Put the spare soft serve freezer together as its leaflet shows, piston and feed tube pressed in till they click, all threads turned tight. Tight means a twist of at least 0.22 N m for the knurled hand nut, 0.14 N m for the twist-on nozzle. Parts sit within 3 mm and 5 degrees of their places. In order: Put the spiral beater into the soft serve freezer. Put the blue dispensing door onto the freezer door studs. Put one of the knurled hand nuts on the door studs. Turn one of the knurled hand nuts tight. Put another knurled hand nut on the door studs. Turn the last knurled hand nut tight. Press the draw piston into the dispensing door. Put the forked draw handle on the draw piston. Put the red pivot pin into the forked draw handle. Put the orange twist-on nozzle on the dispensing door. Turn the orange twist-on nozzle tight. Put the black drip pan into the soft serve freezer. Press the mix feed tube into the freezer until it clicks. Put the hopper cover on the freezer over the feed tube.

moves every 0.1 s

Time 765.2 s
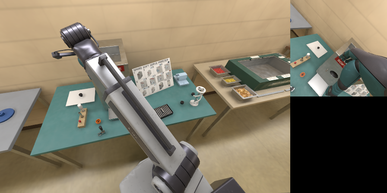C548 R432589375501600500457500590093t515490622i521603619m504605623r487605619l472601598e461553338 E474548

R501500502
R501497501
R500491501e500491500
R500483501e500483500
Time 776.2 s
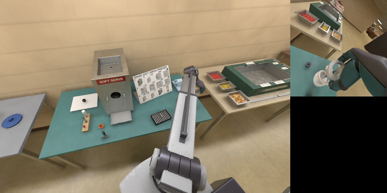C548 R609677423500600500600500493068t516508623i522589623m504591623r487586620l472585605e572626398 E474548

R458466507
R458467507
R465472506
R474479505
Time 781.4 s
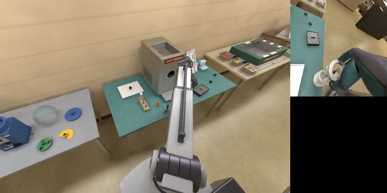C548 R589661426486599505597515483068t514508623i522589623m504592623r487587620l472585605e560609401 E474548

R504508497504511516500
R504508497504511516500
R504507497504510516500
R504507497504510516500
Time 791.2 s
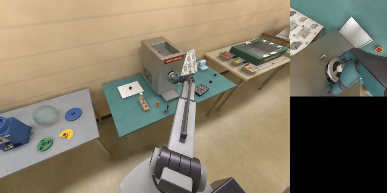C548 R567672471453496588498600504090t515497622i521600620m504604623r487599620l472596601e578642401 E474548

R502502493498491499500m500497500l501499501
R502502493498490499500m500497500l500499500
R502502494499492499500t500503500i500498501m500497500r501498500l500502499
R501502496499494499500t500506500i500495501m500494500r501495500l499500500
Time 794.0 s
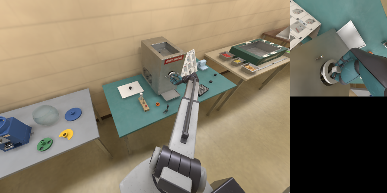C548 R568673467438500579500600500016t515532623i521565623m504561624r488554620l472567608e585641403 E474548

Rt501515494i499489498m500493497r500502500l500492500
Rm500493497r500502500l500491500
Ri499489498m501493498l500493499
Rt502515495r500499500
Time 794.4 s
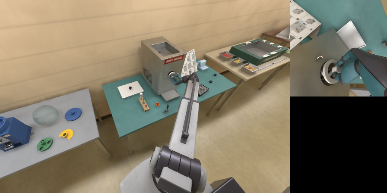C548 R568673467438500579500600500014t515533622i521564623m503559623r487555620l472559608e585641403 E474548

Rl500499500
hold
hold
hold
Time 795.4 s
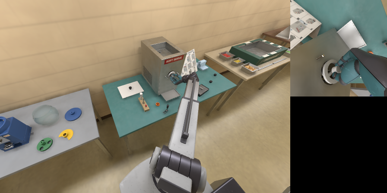C548 R567672468438500579500600500014t515532622i521563623m504559623r487554620l472557607e584640404 E474548

R496498506
R496499506t502517493
Rt502519492i500489497m500494497
Rt502521491i500488497m500493497
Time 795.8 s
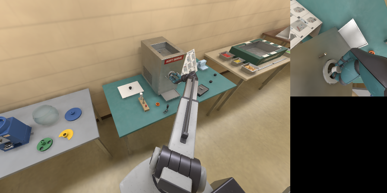C548 R566672470438500579500600499013t516533622i521563623m504559623r487554620l472557607e583640406 E474548

Rt502521491i499486496
hold
R499500502t502520492m501492497
R496500507
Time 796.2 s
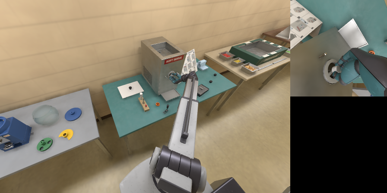C548 R566672470438501579500600499013t516534622i521564623m504559623r487554620l472557607e583640406 E474548

R494500512
R493500514
R493500513
R494499511
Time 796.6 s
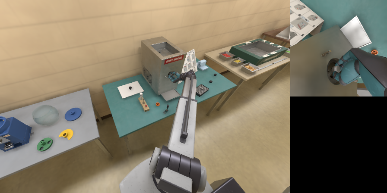C548 R564672475438500579500600499013t516534622i521564623m504559623r487554620l472557607e582640411 E474548

R495499508
R497500504
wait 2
Rt501515494i499489497m500494497
Rt500505498i500496499m500498499
Rt500499500i500501500m500501500
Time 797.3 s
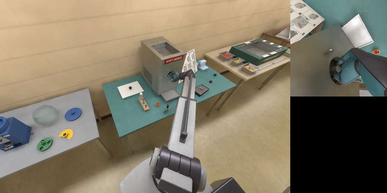C548 R563672477438500579500600500013t516534622i521564623m504559623r487554620l472557607e581640412 E474548

Rr500501500l500501500
Rt500499500m500501500r500502500l500502500
Rt500499500i500501500r500502500
Rt500497500i500502500m500503500r500504500l500504500
Rt500494500i500506500m501509499r500508500l500507500
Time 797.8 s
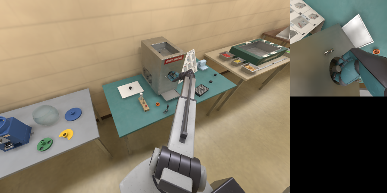C548 R563672477438500579500600500019t516531622i521567623m504562624r487557620l472559608e581640412 E474548

Ri500507500m501511499r500508500l500509500
Rt499497500i500504500m500506499r500509500l500510500
Ri499500500m500501500r500507500
Rt499498500i500497500m499499500
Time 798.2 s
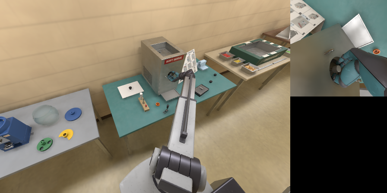C548 R563672477438500579500600500029t515527622i521573623m504570622r488566619l472569608e581640412 E474548

R500500500i500497500
R503500493i500497500m500499500r500504500
R506500485t500497501
R510500476t500499500
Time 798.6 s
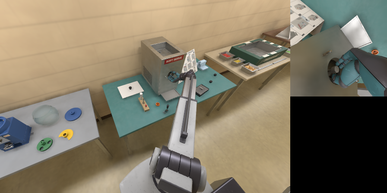C548 R564672475438500579500600500028t515526622i521570623m504569623r488570619l472571608e582640409 E474548

R512500471501500499500t500498500i500502500m500502500r500502500l501501500
R509500463501498497500t500496500i500505500m500505500r500504500l501503500
R501500457502495495500t500492500i500508500m500509500r500507500l500508499
R486499458504491491500t501490500i500510500m500510500r500509500l500511498
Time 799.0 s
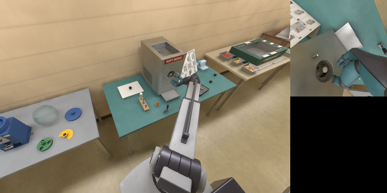C548 R568672458436501577504600502038t514521622i521574623m504574623r488575619l473575607e584640395 E474548

R471499463506488488500t501489500i500511500m500511500r500510500l500511498
R463499467507487486500t500489500i500511500m500511500r500511500l500510497
R462500467507487486500t500489500i500511499m500511500r500511500l500509497
R462499467506486486500t500489500i500510498m500510500r500511500l499509497
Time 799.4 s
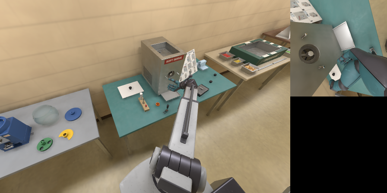C548 R554672443425508565521597513066t515508622i521588623m504588623r488588619l472589604e573638381 E474548

R462499467506486486500m500507500
R463499468506486487500l500503499
R465499470506487488500
R470499475505489489500
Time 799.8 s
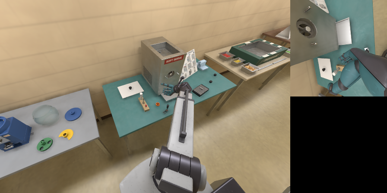C548 R538672428416518551536589527079t515500622i521594622m504595623r488595619l472594602e560635369 E474548

R477499481504492492500
R487500490502495496500
hold
hold
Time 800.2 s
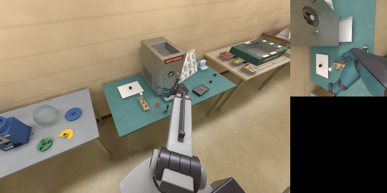C548 R532671423414523545540585534080t515500622i521595622m504595623r488596619l472594602e555634365 E474548

hold
hold
hold
R500500502
hold
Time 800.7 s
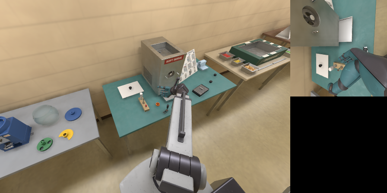C548 R532671423413523545540585534080t515500622i521595622m504595623r488596619l472594602e555634365 E474548

hold
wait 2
B500496500
B501491500
B501486500
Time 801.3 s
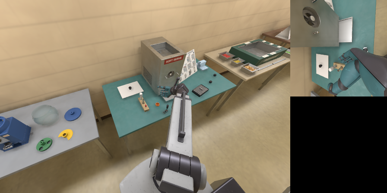C548 R533671424414523545540585534080t515500622i521595622m504595623r488596619l472594602e557634366 E474548

B501482500
B502477499
B502472499
B502468500
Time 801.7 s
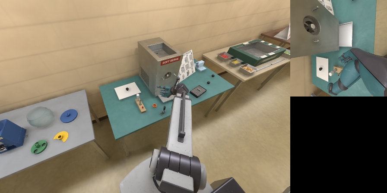C548 R536669425414523545540585533080t515500622i521595622m504595623r488596619l472594602e559632367 E474548

B503463500
B503459500
B503455499
B503451499
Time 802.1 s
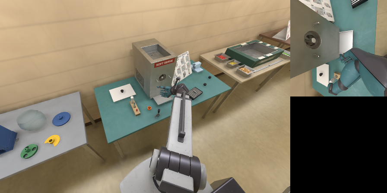C548 R536673424413523544540585534080t515500622i521595622m504595623r488596619l472594602e560635366 E474548

B504447499
B504445500
B504441500
B505438499
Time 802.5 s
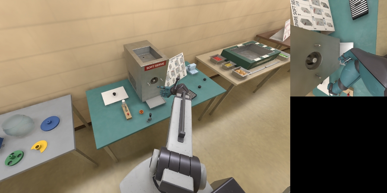C548 R534674426414523545540585533080t515500622i521595622m504595623r488596619l472594602e560637370 E474548

B505434499
B505432499
B505430500
B505428500
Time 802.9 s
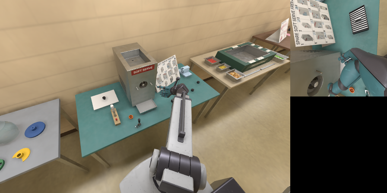C548 R535673425413523544540585534080t515500622i521595622m504595623r488596619l472594602e558635367 E474548

B505426499
B505425499
B506425499
B506423499
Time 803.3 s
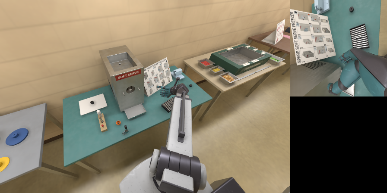C548 R539674426414523545540585534080t515500622i521595622m504595623r488596619l472594602e562636368 E474548

B505423499
B505422499
B506422499
B506423499
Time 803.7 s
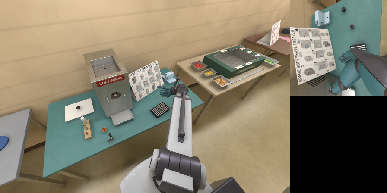C548 R536672423414523546540585533080t515500622i521595622m504595623r488596619l472594602e563634367 E474548

B505424499
B505424500
B505425500
B505428499
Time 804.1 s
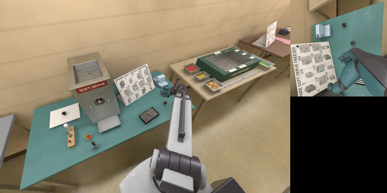C548 R537675422414523545540585533080t515500622i521595622m504595623r488596619l472594602e560638363 E474548

B505429499
B505431499
B505433499
B505437499
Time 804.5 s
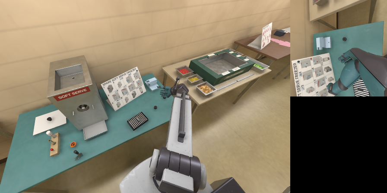C548 R534669426414523545540585533080t515500622i521595622m504595623r488596619l472594602e557632368 E474548

B505440500
B504443500
B504445499
B503449499
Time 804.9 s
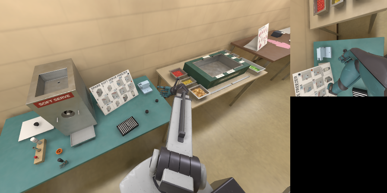C548 R534671424413523545540585533080t515500622i521595622m504595623r488596619l472594602e559633368 E474548

B503453500
B503457500
B503461499
B503466499
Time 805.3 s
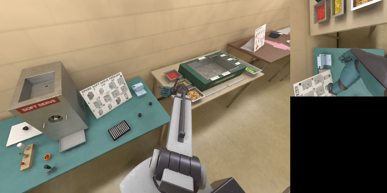C548 R537673424413523544540585534080t515500622i521595622m504595623r488596619l472594602e560636366 E474548

B502470500
B502475500
B501479500
B501484500
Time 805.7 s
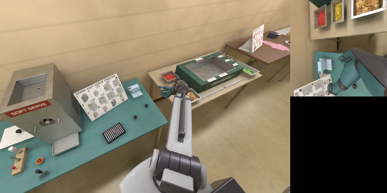C549 R533674424413523544540585534080t515500622i521595622m504595623r488596619l472594602e556637366 E474548

B501488500
B501493500
hold
hold
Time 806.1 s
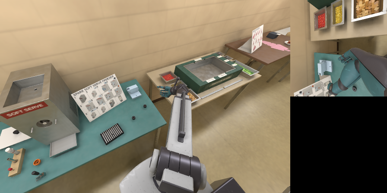C549 R534674423413523544540585534080t515500622i521595622m504595623r488596619l472594602e558636365 E474548

hold
hold
hold
R491504509503493494500
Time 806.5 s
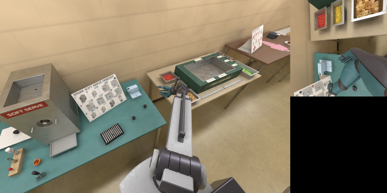C549 R534674423413524544540585534080t515500622i521595622m504595623r488596619l472594602e558636365 E474548

R481508518507486489500
R474510525509481485500
R472511526510479483500
R471511527511478483500
